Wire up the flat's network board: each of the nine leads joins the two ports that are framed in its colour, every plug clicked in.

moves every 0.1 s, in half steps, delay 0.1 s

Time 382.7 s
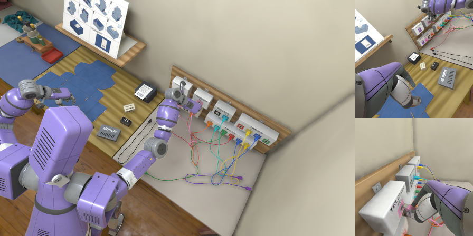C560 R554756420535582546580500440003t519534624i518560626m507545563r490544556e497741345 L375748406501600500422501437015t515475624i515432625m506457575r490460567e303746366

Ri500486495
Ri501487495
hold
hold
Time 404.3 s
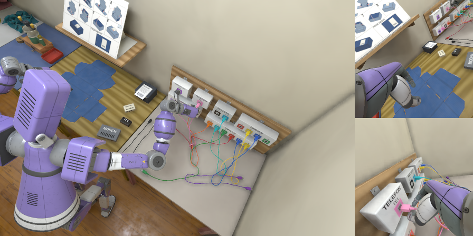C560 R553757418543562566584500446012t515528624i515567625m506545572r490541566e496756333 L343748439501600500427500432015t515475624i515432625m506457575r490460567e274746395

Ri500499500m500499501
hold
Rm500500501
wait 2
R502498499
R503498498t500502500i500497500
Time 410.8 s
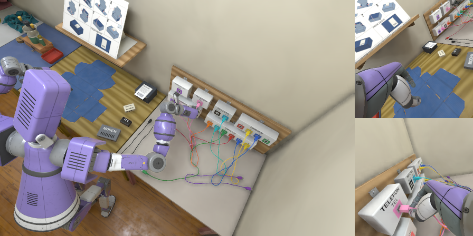C560 R553757418543562566584500446000t516539623i518556625m507544569r490540561e496756332 L343748439501600500427501432015t515475624i515432625m506457575r490460567e274746395

R502498509t501512496i501487495m500500497
R501498512t501511496i502489496m500500497r500501497
R502498513t502510497i502490497m500500497
Rt502508497i501491497m500500497
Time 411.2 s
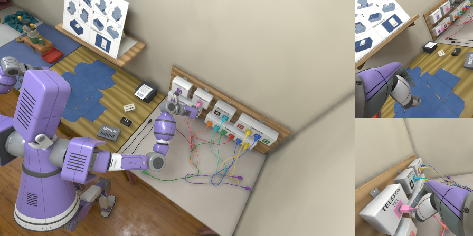C560 R553756419543562566584500445000t514539623i516556625m507544566r490541558e496756334 L343748439501600500427501432015t515475624i515432625m506457575r490460567e274746395

R503500510t502506498i501492497m500501498r500501499
Rt502504499i501494498
Rt503503499
Rt503507498i502490497m500500501
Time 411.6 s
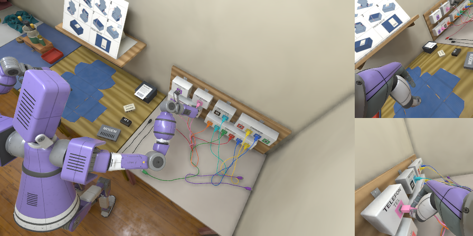C560 R553756419543562566584500445000t513539623i516557625m507545563r490542556e496756334 L343748439501600500427501432015t515475624i515432625m506457575r490460567e274746395

Rt503510497i502487496r500501500
Rt503512496i502486495m499500500
Rm500500499
Rt503507498i502491497
R502504513t502505499i501493498
R503504518t502504499i501494498
R504502519m500500501
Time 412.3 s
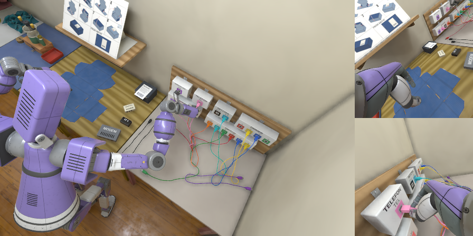C560 R553756419543562565583500445000t513539623i516557625m507545563r490543556e496756335 L343748439501600500427501432015t515475624i515432625m506457575r490460567e274746395

R506502521t503502500i501496499m500500502r500499502
Rt503503500i501495499m500499503
Rt503506498i501491497m500500501
Rt503505499i501491498r500500499
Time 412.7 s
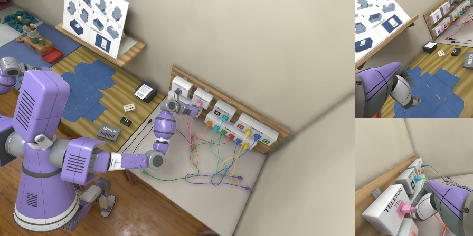C560 R554756420544562565583500445000t513540623i516559625m507544565r490542558e495756336 L343748438501600500427501432015t515475624i515432625m506457575r490460567e274746395

Rt503502499i501493498r500500499
Rt503501500i501494499r499500500
Rt503500500i501495499m499499501r500500502
Rm499499502r500499503
Rt503499500i501496499m500499503
Rm500500503r500499502
R502506523t502499501m500500503r500500502
R503506528t502503500i501493498
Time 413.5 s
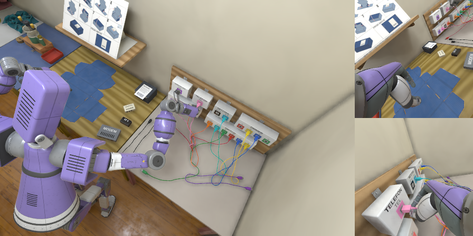C560 R554756420544562565583500444000t513539623i516559626m506543568r490541561e495756336 L343748438501600500427501432015t515475624i515432625m506457575r490460567e274746395

R503506528t503508498i502488496m500500499r500500499
Rt503511496i503486495m500500497r500500497
Rt502508497i502488496
Rt502506498i502489497m500500497r500501497
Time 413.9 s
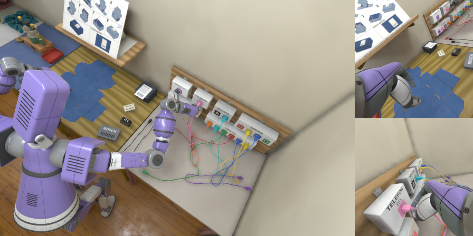C560 R554756421544562565583500444000t514540623i516559625m506544568r490541560e495757337 L343748438501600500427501432015t515475624i515432625m506457575r490460567e274746395

Rt502508497i502488496m500500497
Rt503510496i503485495r500501498
Ri502486496m500501498r500501498
Ri503485495
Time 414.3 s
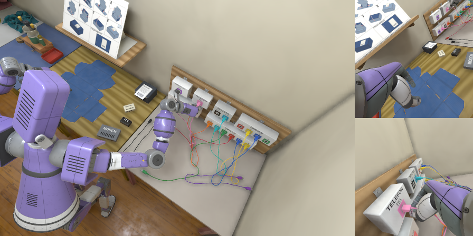C560 R554756421544562565583500444000t514540623i516559625m507544564r490543556e495757337 L343748438501600500427501432015t515475624i515432625m506457575r490460567e274746395

Rt503513495i503482493m500501499
R501504512t503515495i503481493
R498504504t502511496i502485495r500500501
R498504504t501504499i501495499r500500501
Rt499499500i500501500r500500499
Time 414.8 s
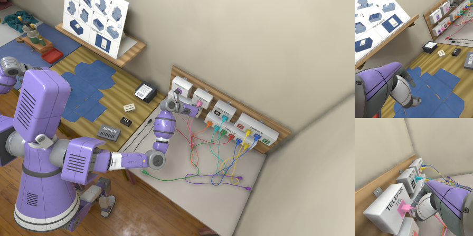C560 R553756421544562565583500445000t515540623i516559626m507545563r490543556e495757336 L343748439501600500427501432015t515475624i515432625m506457575r490460567e274746395

Rt499498500i500501500r500500499
Rt500497500i500501500
Rt500497500i500502500
Rt500493500i499505499m500500502r500499502
